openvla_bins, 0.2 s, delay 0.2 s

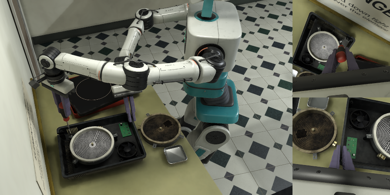R -66 98 1342, 15 96 24, -95 21 -23, 9. L -329 55 1166, -1 74 68, -84 -37 40, 27. Base. Camera 1035, 0 -74 -68

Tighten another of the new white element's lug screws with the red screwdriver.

128 128 128 128 128 128 12 128 132 131 128 109 110 0 128 128 128
